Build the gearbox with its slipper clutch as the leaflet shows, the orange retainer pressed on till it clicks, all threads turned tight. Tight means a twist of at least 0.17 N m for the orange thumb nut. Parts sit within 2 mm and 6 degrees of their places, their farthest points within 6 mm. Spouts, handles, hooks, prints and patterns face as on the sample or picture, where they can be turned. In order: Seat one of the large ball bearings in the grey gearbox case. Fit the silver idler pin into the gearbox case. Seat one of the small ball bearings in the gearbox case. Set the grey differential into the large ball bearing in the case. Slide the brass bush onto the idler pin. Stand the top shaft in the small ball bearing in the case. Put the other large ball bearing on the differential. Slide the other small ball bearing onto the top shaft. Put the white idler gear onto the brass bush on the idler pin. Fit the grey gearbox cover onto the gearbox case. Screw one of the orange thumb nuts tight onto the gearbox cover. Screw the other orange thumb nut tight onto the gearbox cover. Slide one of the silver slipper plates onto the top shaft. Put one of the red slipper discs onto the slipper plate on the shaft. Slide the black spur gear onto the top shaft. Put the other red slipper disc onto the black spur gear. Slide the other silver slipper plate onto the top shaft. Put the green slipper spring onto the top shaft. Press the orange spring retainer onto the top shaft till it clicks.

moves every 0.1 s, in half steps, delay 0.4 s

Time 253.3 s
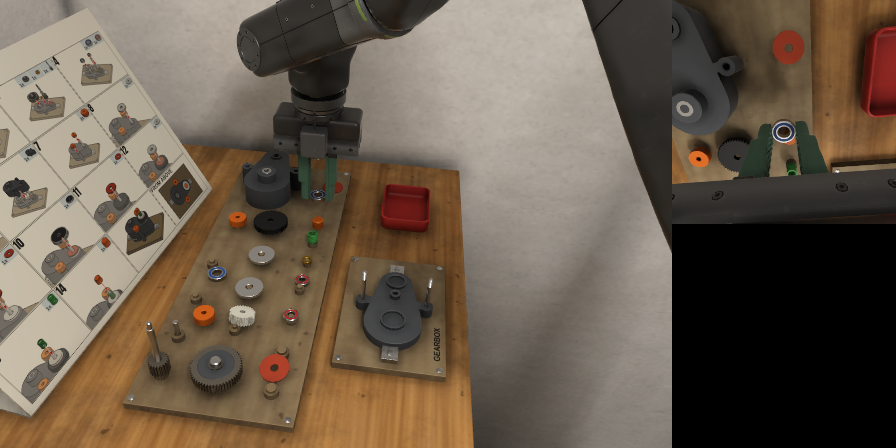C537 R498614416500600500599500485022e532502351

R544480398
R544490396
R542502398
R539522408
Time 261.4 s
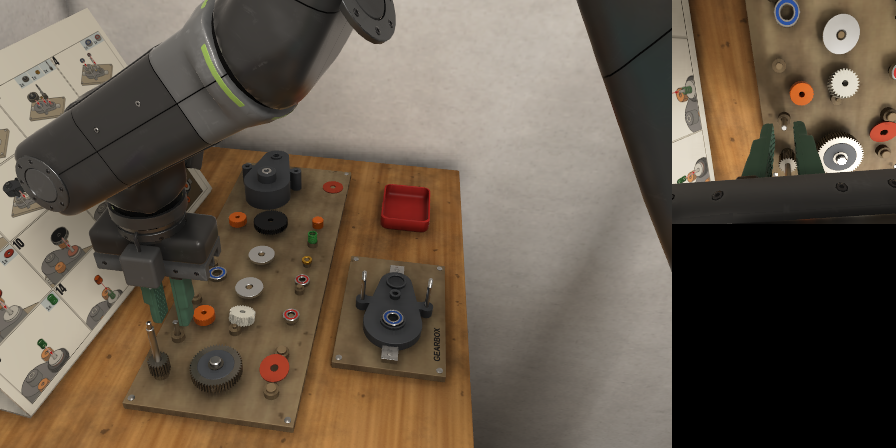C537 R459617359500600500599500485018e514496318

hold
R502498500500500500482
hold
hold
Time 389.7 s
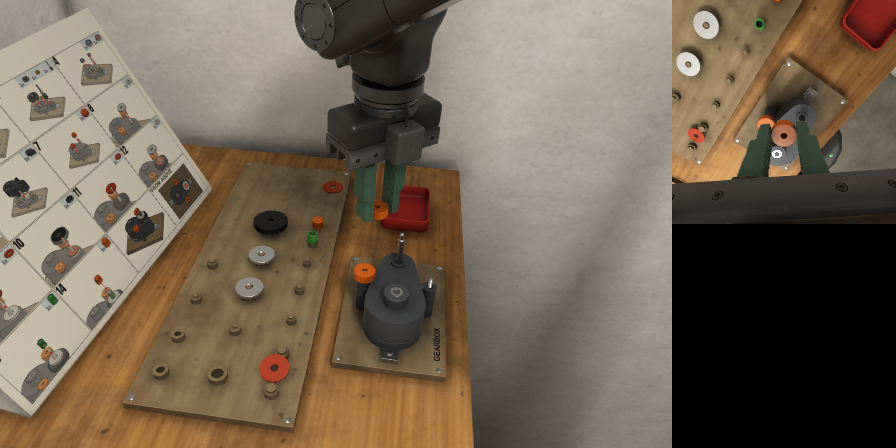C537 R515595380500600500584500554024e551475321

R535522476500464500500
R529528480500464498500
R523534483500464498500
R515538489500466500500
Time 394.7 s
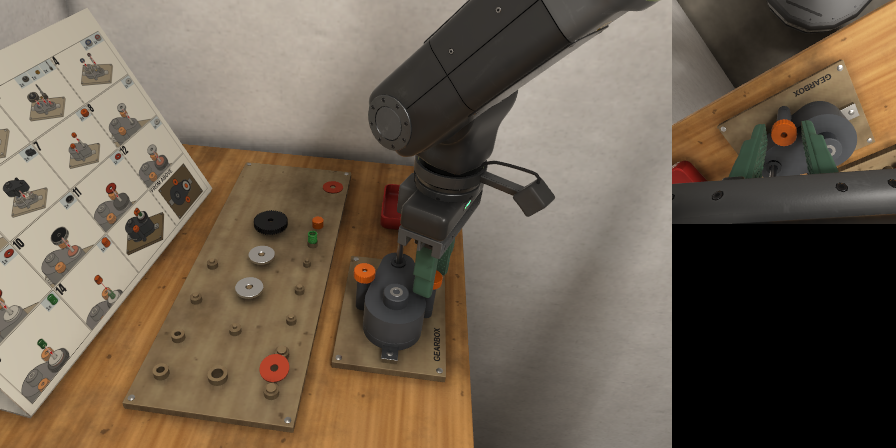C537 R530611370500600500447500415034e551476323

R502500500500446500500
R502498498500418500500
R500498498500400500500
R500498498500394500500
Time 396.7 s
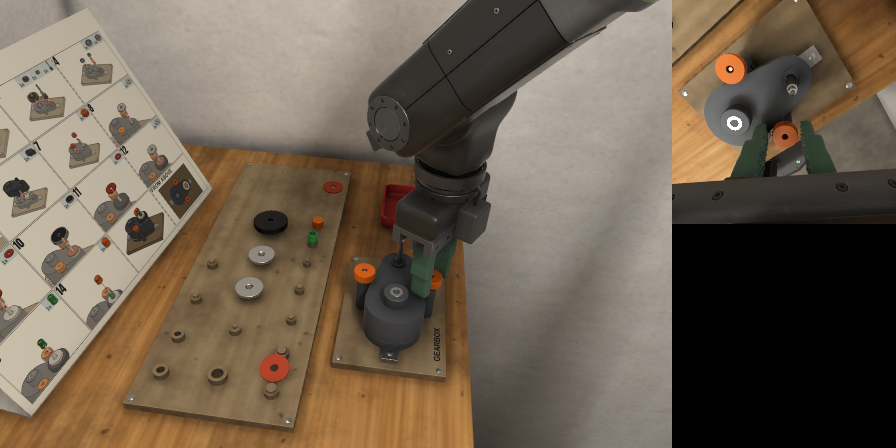C537 R530611370500600500548500588032e551476323

R502498498500392500500
R502500500500392500500
R500500500500392500500
R500498498500392500500
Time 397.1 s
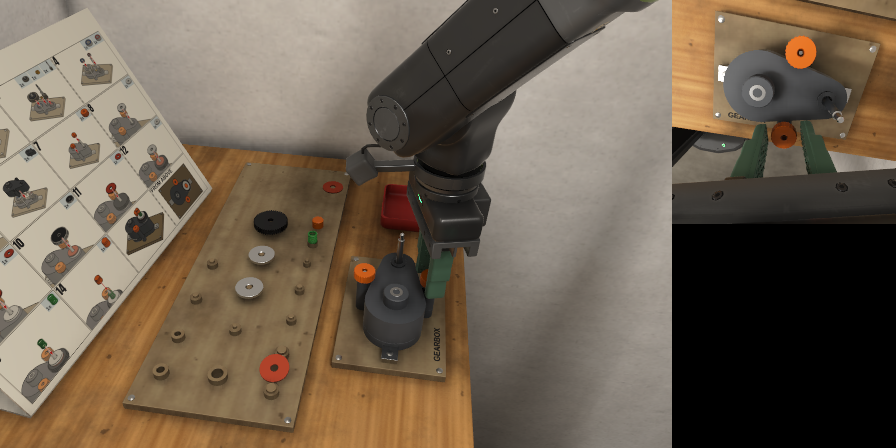C537 R530611370500600500479500598032e551476323

R502498498500392500500
R502498498500392500500
R502500500500396500500
R500500500500410502500
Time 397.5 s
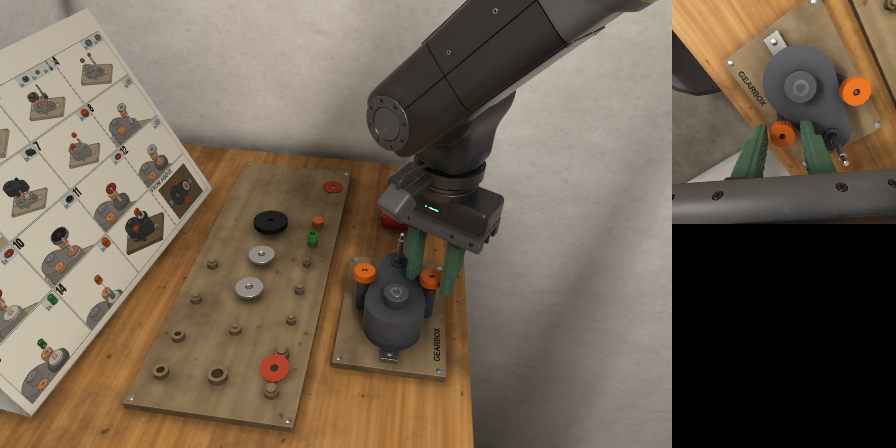C537 R530611370501600500414501552032e551476323

R502500498500430502500
R502498498500460500500
hold
hold
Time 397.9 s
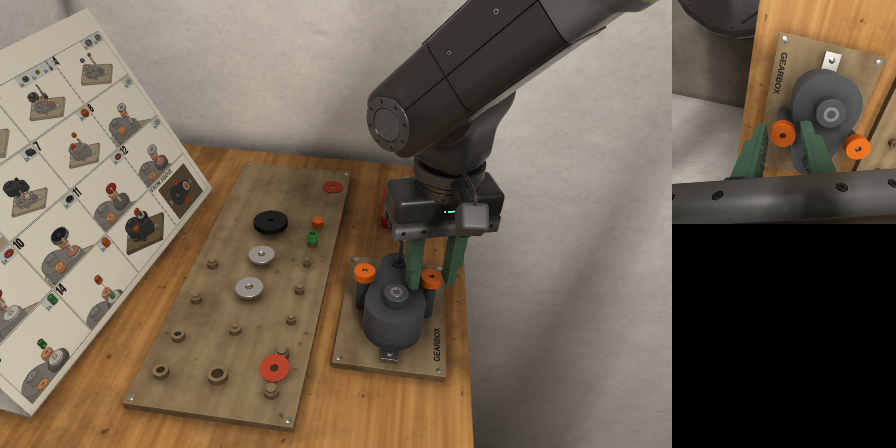C537 R530611370501600500403501476032e551476323

R500500498500500500468
hold
hold
hold
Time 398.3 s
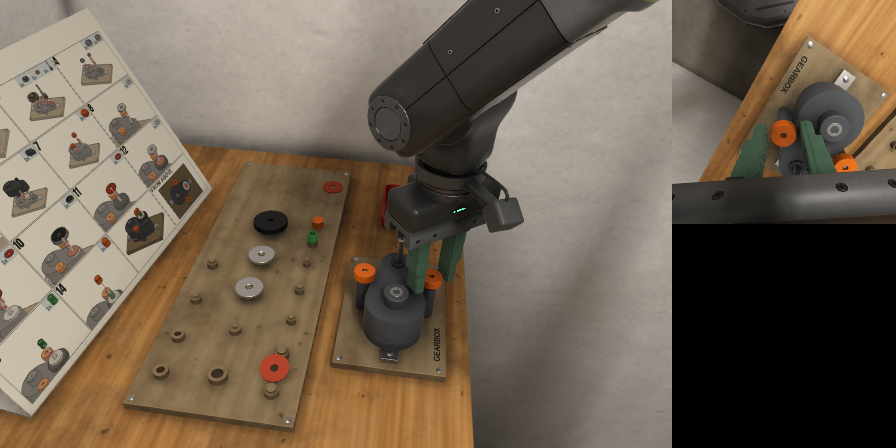C537 R530611370500600500412500453032e551476323

hold
hold
R500498498500528500500
R500498498500558500500
R500498498500584500500
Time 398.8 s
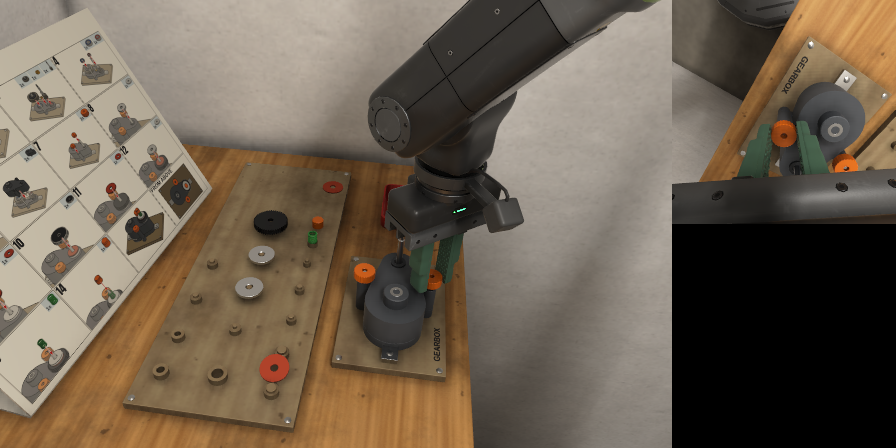C537 R530611370501600500412500453024e551476323

R500498498500600500500
R500498498502608500500
R500498498502610500500
R500498498500610500500
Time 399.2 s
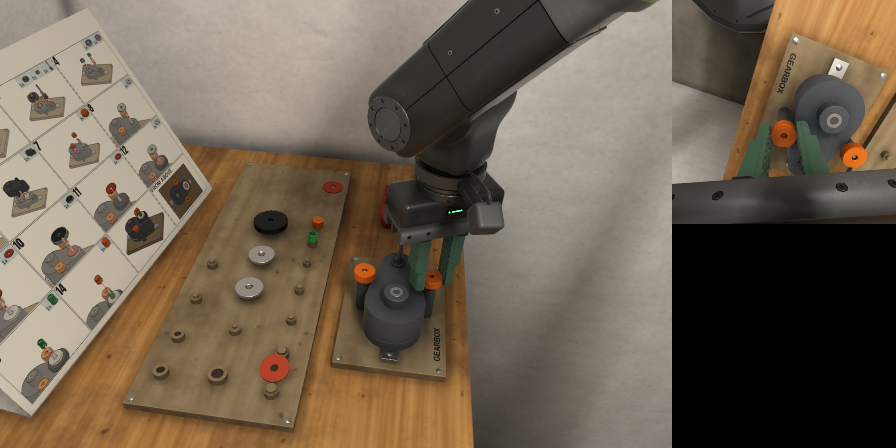C537 R530611370501600500402501479024e551476323

R500498498500610500500
R500498498500608500500
R498498498500608500500
R498498498500608500500
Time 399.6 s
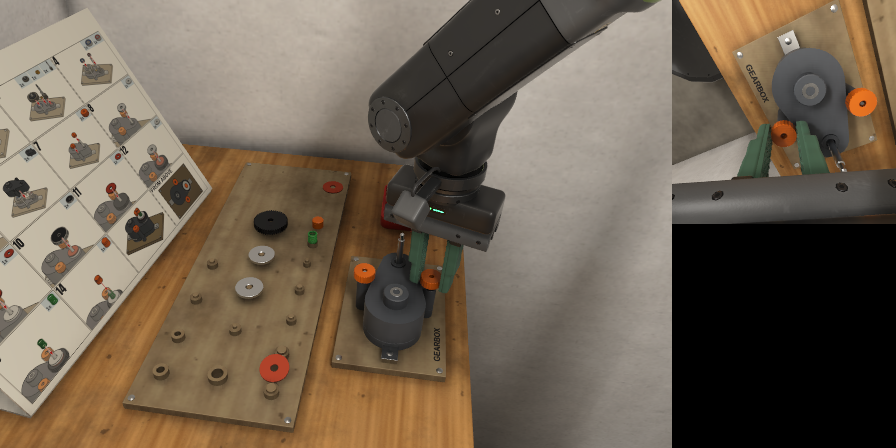C537 R530611370501600500417500555024e551476323

R498498498500608502500
R500498498500608500500
R500498498500608500500
R500498498502608500500
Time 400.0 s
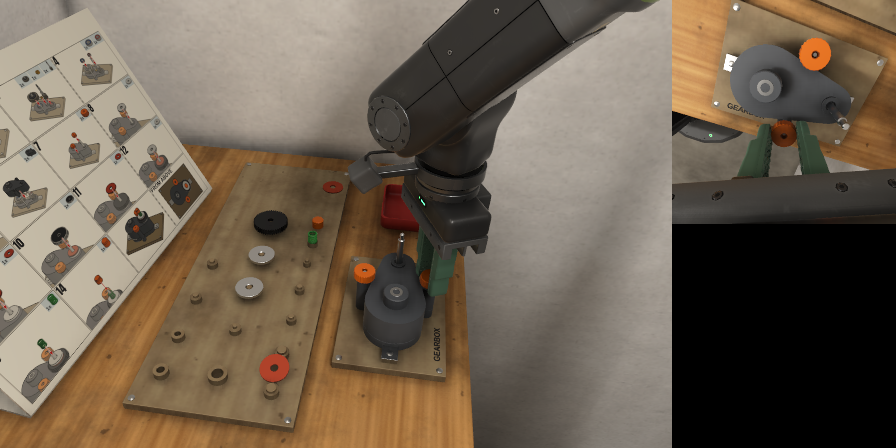C537 R530611370501600500483500599024e551476323

R498498500502608500500
R498498500500608500500
R498498500500608500500
R500498500502608500500
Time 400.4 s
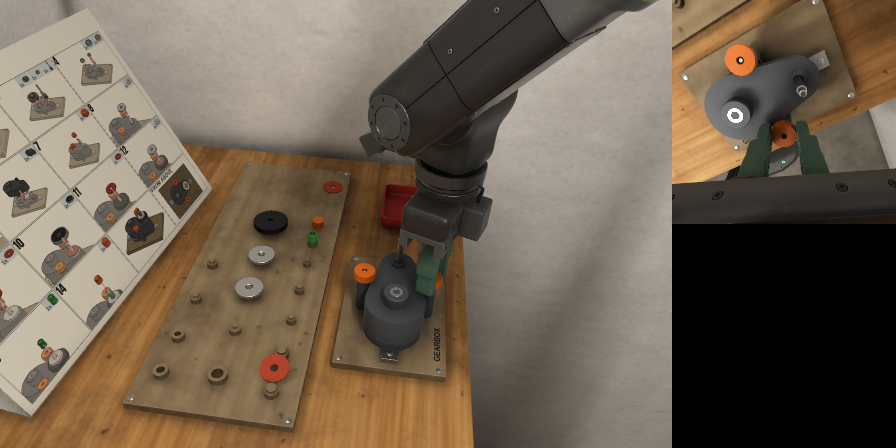C537 R530611370500600499560500580024e551476323

R500498500502610500500
R500498500500610500500
R500498500500608500500
R500498500500608500500
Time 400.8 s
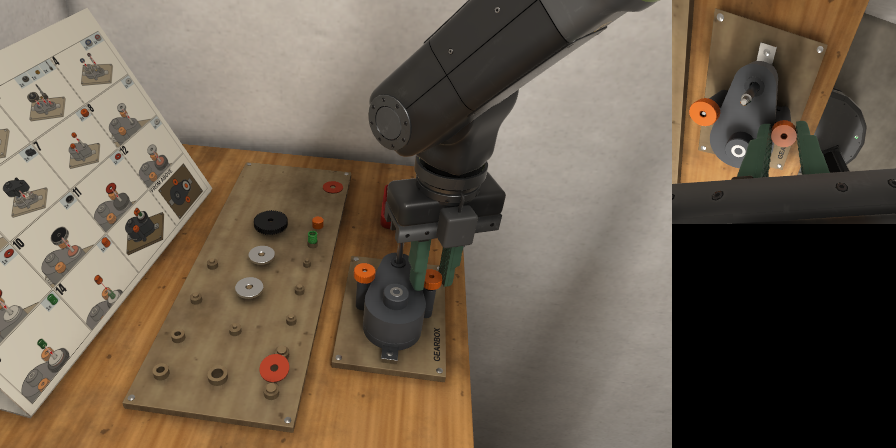C537 R530612370500600499599500512024e551476323

R500498500500608500500
R500498498500608500500
R500498498500608500500
R500498498500608500500
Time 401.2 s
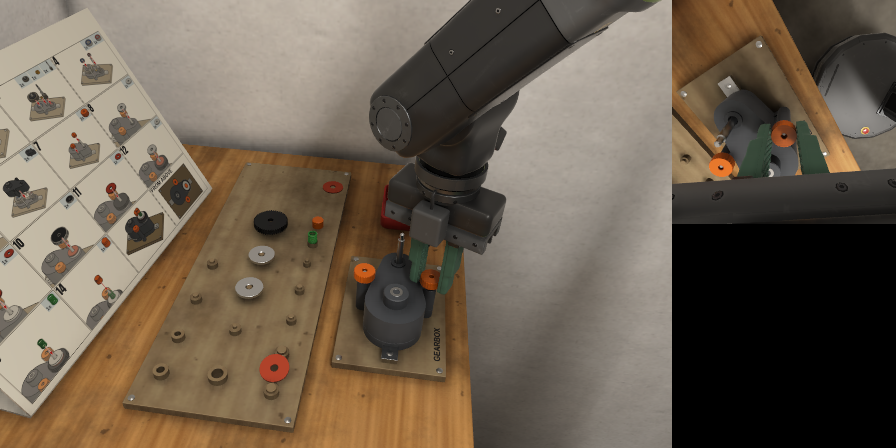C537 R530612370500600500577500436024e551476323

R500496500500606500500
R500496500500590500500
R500496500500570500510
R500496498500540500508
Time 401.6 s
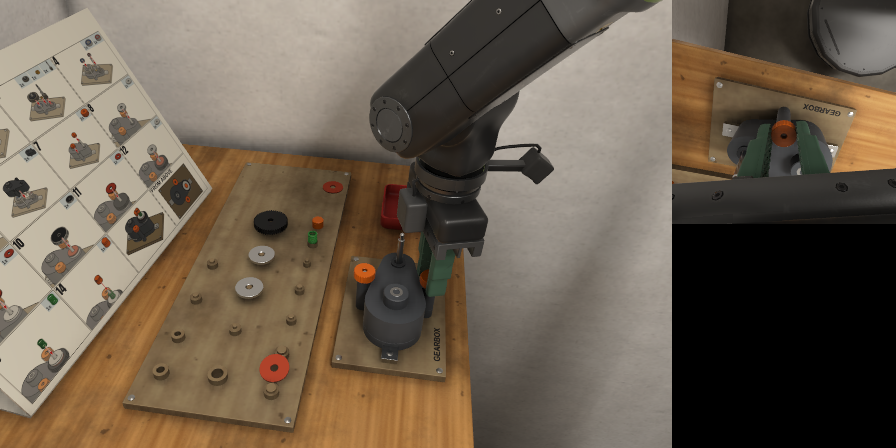C537 R530612370500600500496500400024e551476323

hold
R500498498
R500500500500494500500
R502500500500472500500
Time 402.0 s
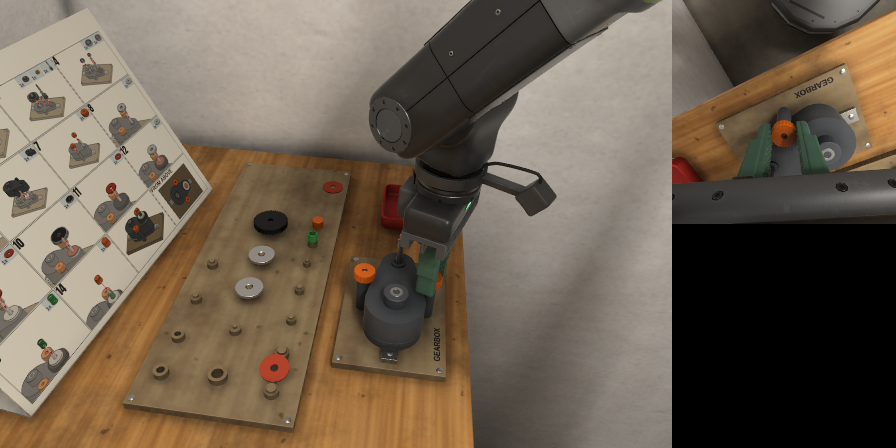C537 R530612370500600500448500414024e551476323

R502500498500446500500
R502498498500420500500
R500498498500402500500
R502498498500394500500
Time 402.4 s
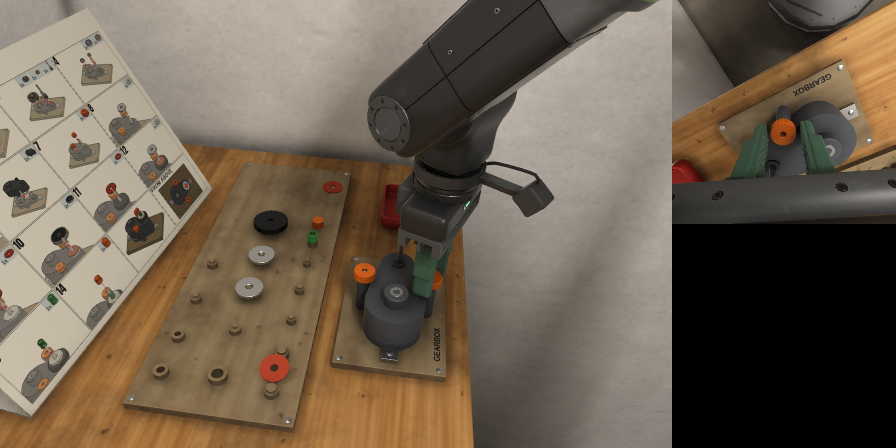C537 R530611370500600500450500413032e551476323

R502500498500392500500
R502500500500392500500
R500500500500392500500
R500498498500392500500
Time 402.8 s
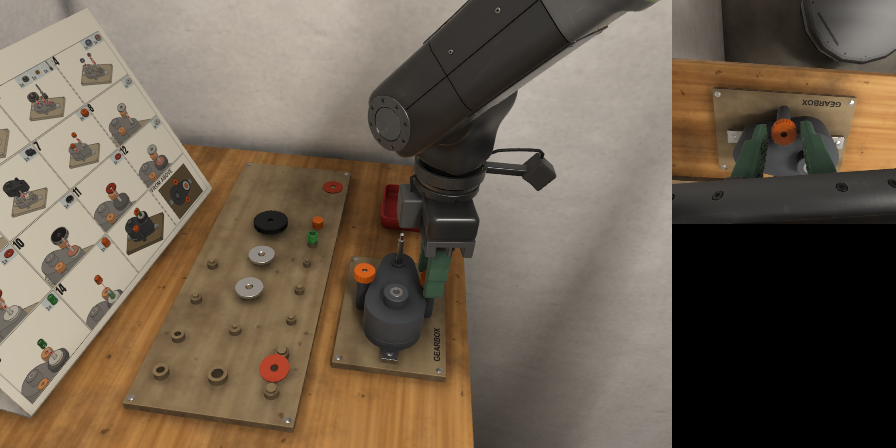C537 R530611370500600500511500401032e551476323

R500498498500392500500
R502498498500392500500
R502500498500392500500
R502500498500392500500
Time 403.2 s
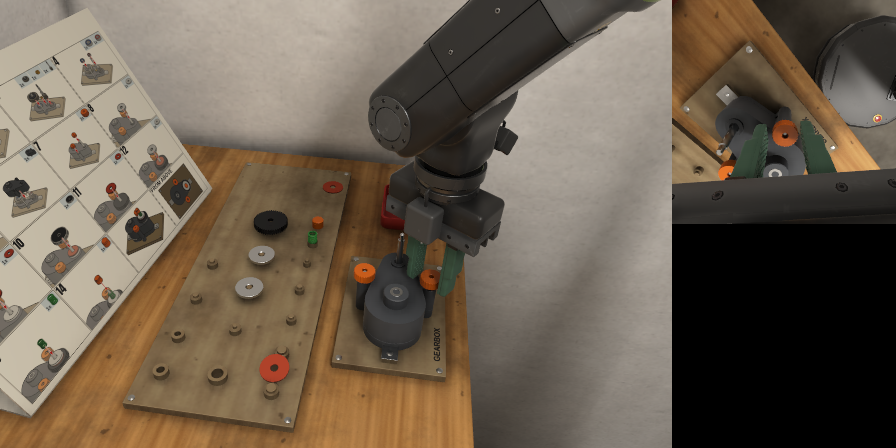C537 R530611370500600500585500448032e551476323

R500500500500392500500
R500498500500392500500
R502498498500392500500
R502498498500392500500
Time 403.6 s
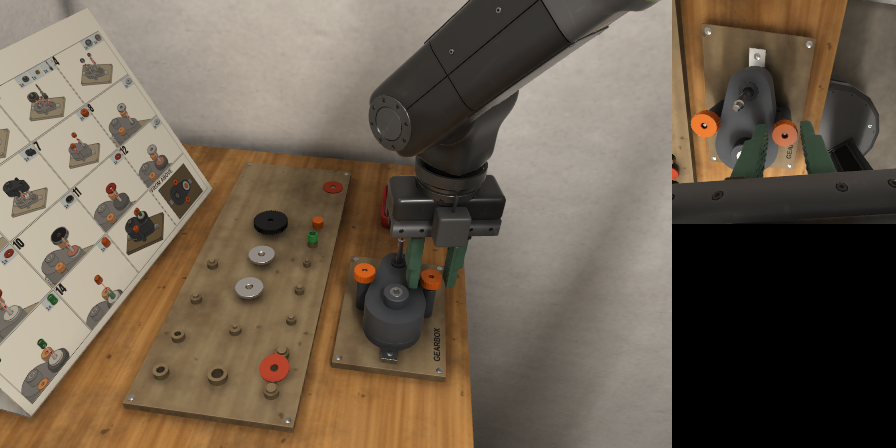C537 R530611370500600500599500516032e551476323

R502500498500392500500
R500500498500392500500
R500498498500392500500
R502498500500392500500
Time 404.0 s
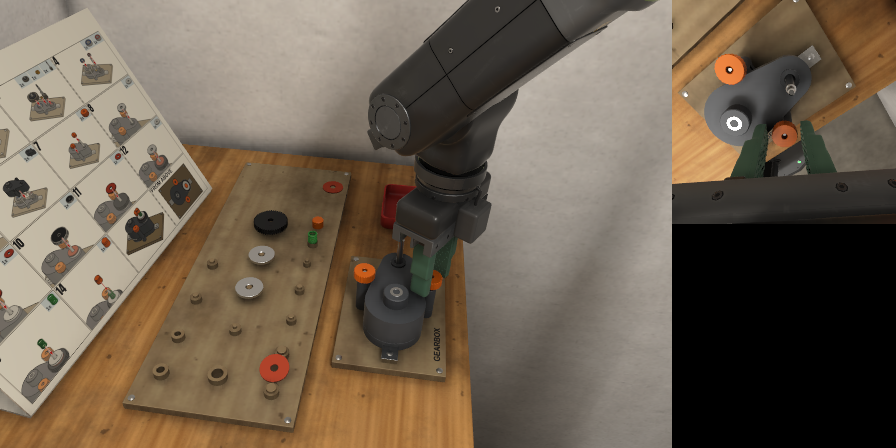C537 R530611370500600500557500582032e551476323

R502498500500392500500
R502500498500392500500
R500500498502392500500
R500500498502392500500
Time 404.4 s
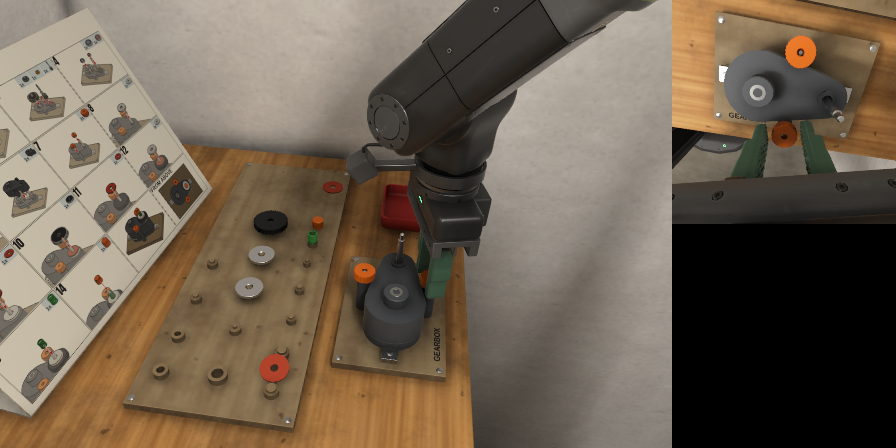C537 R530611370500600499479501598032e551476323

R502498498500392500500
R502498500500392500500
R502498500500394500500
R500500498500410500500
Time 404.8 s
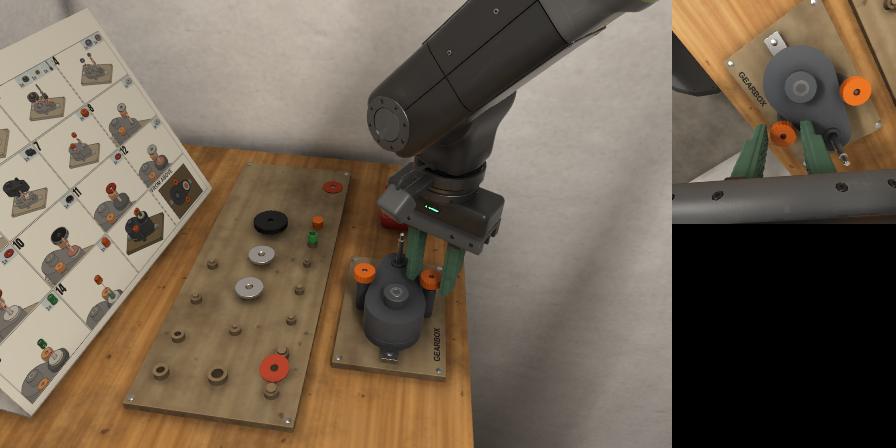C537 R530611370500600500415500552032e551476323

R500500498500430500500
R502498500500460500500
R502498500
hold
